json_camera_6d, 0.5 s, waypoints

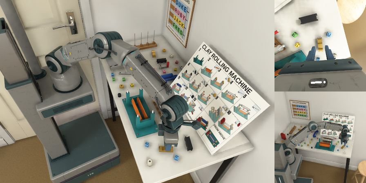R 123 210 828, 1 70 72, -4 72 -70, 33. Camera 796, 0 -70 -72
{"arm": {"position": [0.123, 0.210, 0.828], "rotation": [0.999, 0.026, -0.032, -0.041, 0.716, -0.697], "gripper": 0.033}}

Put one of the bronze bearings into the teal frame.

{"arm": {"position": [0.122, 0.236, 0.855], "rotation": [0.999, 0.027, -0.035, -0.043, 0.715, -0.698], "gripper": 0.033}}
